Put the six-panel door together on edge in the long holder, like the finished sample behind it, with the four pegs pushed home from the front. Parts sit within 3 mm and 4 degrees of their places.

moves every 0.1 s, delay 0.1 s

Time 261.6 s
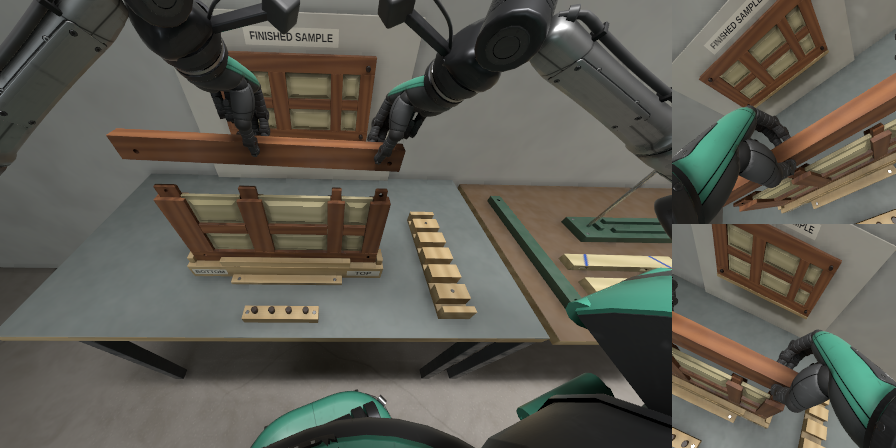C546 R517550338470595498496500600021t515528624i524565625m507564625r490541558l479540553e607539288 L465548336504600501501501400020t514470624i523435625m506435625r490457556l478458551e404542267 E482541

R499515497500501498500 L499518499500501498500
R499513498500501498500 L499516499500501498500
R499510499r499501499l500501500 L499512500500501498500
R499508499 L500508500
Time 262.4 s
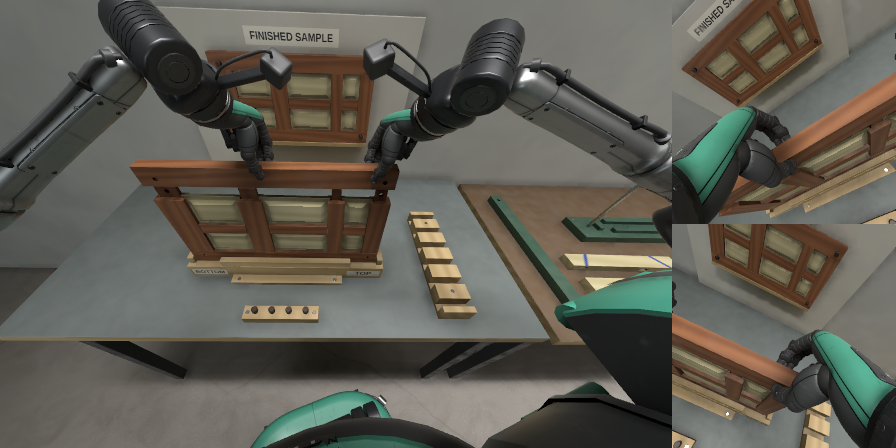C546 R517559337473596499498500600021t515528624i524565625m507565625r490542556l478542551e608540286 L465559335507600501500501400020t515470624i523435625m507435625r490457556l478458551e401550263 E482541

R500509500 L500508499
hold
hold
hold
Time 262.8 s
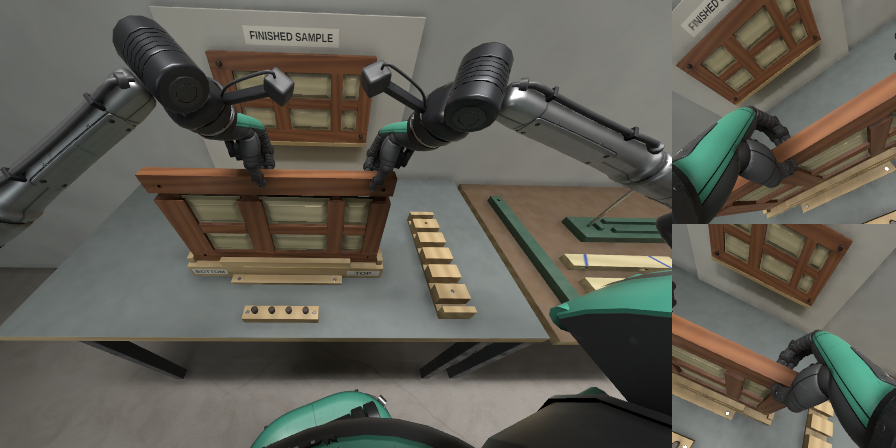C546 R517564337473596499498500600021t515528624i524565625m507565625r490542556l478542551e609541285 L465563335507600500500500400020t515470624i523435625m507435625r490457556l478458551e401552262 E482541

hold
hold
L500497500
hold
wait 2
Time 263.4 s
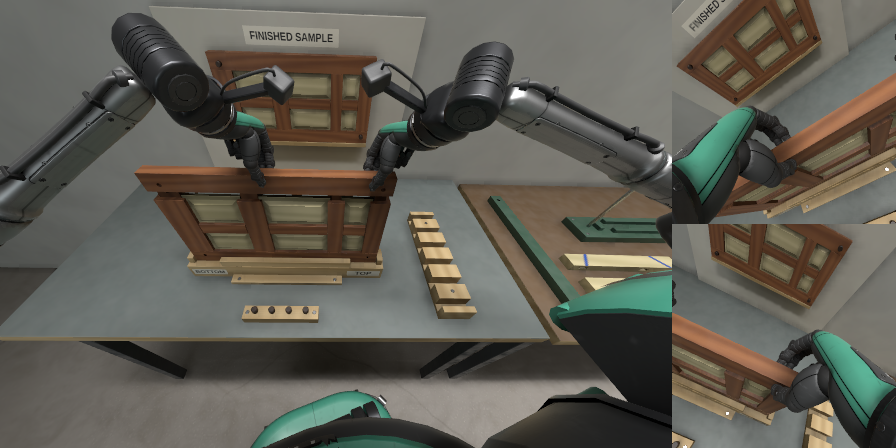C546 R517564337473596499498500600021t515528624i524565625m507565625r490542556l478542551e609541285 L465563335507600501500501400020t515470624i523435625m507435625r490457556l478458551e401552262 E482541

R500502499 L500501499
R500505499 L500505499
R500509499 L500508499
R500511499 L500510499
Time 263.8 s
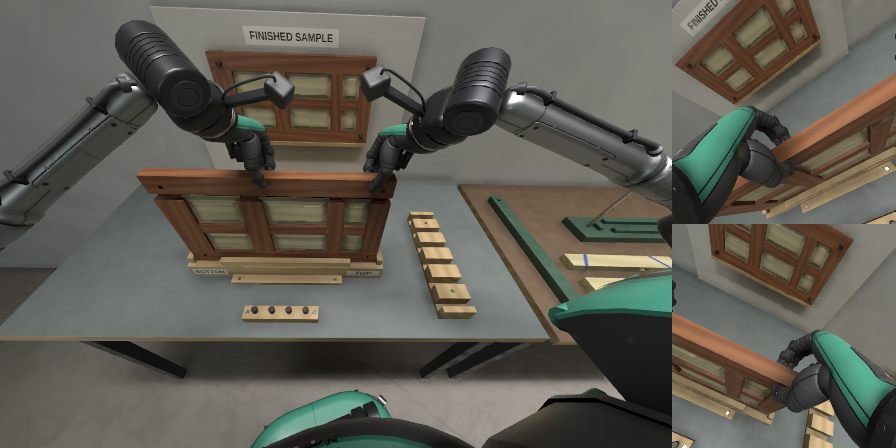C546 R517565337473596499498500600021t515528624i524565625m507565625r490542556l478542551e609541285 L465565335507600501500501400020t515470624i523435625m507435625r490457556l478458551e401553262 E482541

R500510499 L500509499e497501497
R500507499 L500506499
hold
hold
